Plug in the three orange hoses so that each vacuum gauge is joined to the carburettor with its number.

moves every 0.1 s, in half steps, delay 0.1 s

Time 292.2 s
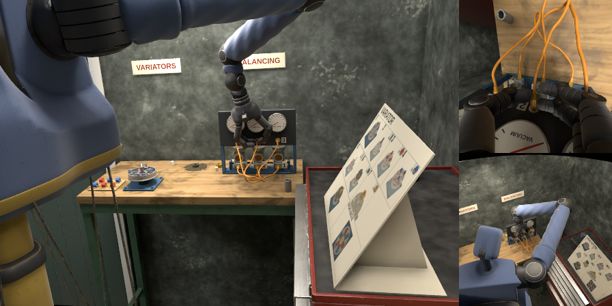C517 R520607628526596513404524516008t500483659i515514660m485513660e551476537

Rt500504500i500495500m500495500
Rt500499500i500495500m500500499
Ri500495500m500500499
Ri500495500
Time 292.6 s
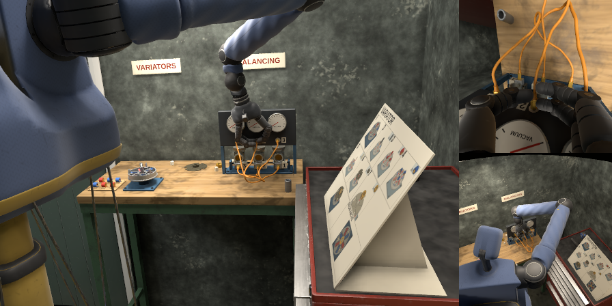C517 R520607628526596513404524516004t500484659i515509660m485512661e551475537

Ri500495500
Rt500503499i500499499m500498499
Rt500505498i500498498m500497498
hold
hold
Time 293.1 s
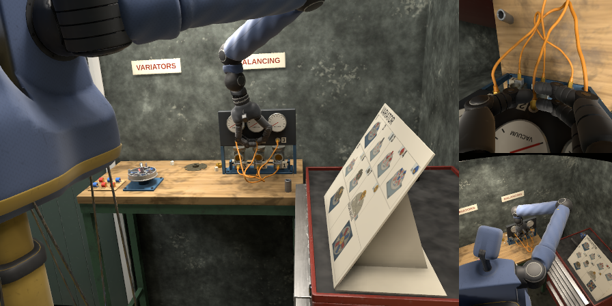C517 R520607628526596513404524516001t500485658i515507660m485512660e551476537

Rt500504498i500497498m500496498
hold
R500496497t500505498i500496498
Rm500495498
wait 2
Rt500506497i500494497m500493497
hold
Rt500507496i500493496m500492496
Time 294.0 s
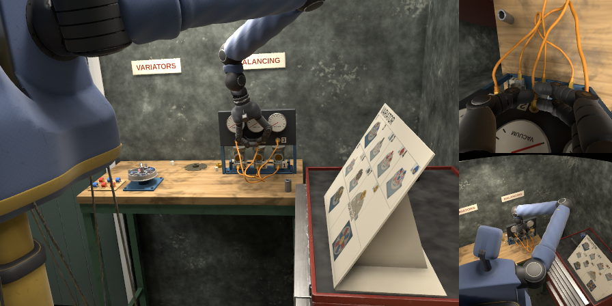C517 R520607628526596513404524516000t500487658i515507660m485512661e551475537

hold
Rt500508496m500491496
Rt500508495i500492495
Rm500490495
hold
Rt500510494i500491495m500489494
R499496502497504500500
R498494506494506500500
R498494512494506500500t500511493i500490494
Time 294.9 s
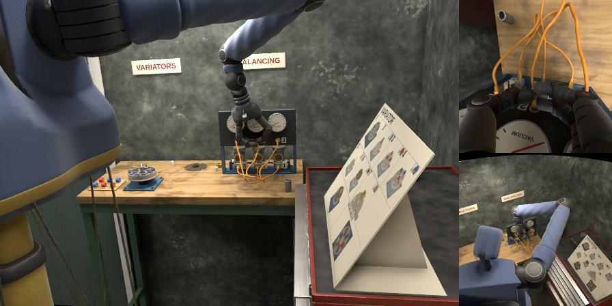C517 R520607628526596512404524516000t500487658i515506660m485512661e551475538

R500492516493508502500m500488494
R500492518494508500500
R500490521t500512492i500489493m500487493
R501490524496510502500
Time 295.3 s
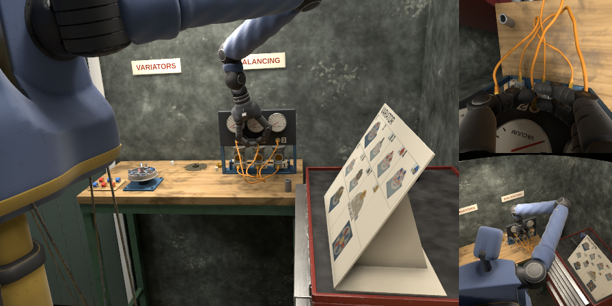C517 R520607628526596509404524516000t500487658i515506660m485512661e549476540

R501490524
Rt500514491i500488492m500486492
R501492524497512500500
hold
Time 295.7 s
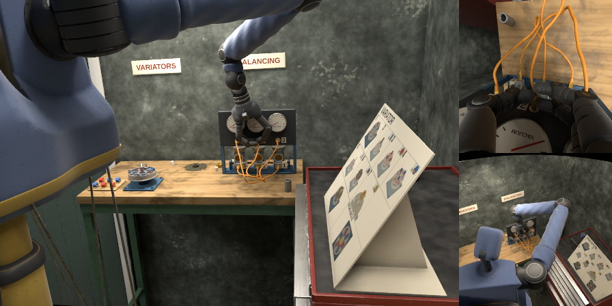C517 R520607628526596509404524515000t500488658i515506660m485512661e549476540

Rt500515490i500487492m500485491
R501492524
hold
Rt500516489i500486491m500483491
R501492517497510500500
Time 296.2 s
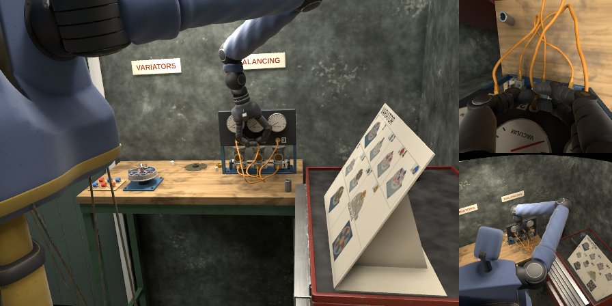C517 R520607628526596510404524515000t500488658i515505660m485512661e550476540

R499494510497506500500
R500496500t500518488i500485490m500482489e495494506
R500496494
R498496493
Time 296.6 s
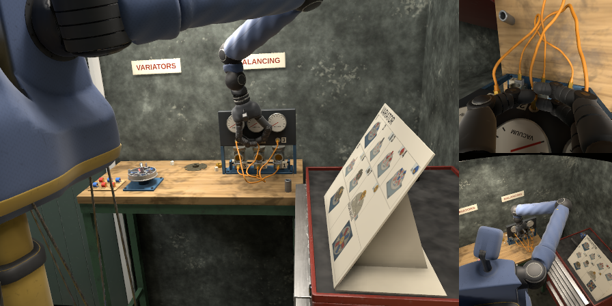C517 R520607628525596511404524515000t500488658i515505660m485511661e550475539

Rt500519487i500484490m500481489
hold
Rt500520486i500483489m500480488
hold
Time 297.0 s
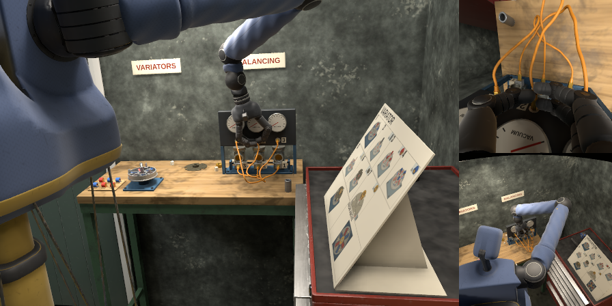C517 R520607628525596510404524516000t500488659i515505661m485511661e550475539

Rt500521485i500482488m500479487
hold
R500498497500504500500t500521484i500481487m500478487
R500498497500502500500
Rt500514489i500489491m500485490
